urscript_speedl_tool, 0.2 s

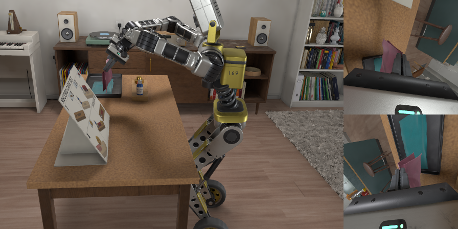R -328 490 1809, -60 80 -6, 80 60 7, 2. L -309 490 1594, -59 80 -6, -80 -60 -7, 3. Base. Camera 691, 2 42 91, 100 -5 0

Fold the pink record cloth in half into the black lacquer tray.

speedl(in_tool([0.130, -0.057, 0.078, 0.28, -0.03, -0.03]), a=5) # right
rq_move(246) # right
speedl(in_tool([-0.132, 0.052, 0.074, -0.28, 0.03, -0.03]), a=5) # left
rq_move(243) # left
set_base([0.000, 0.000, 0.00])
